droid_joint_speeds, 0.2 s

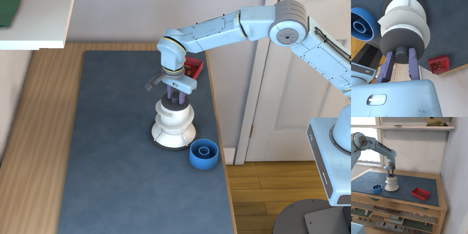R joints -1 45 -15 76 -8 72 91, 666 -81 176, 0 0 -100, 80 -60 0, 32. Torso joints 529. Base. Camera 732 1052 1158, -5 -72 -69, -100 4 4

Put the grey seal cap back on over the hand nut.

[0.00, -0.03, -0.01, -0.06, -0.04, 0.11, -0.03, 0.55, 0.000, 0.000, 0.000, 0.00]
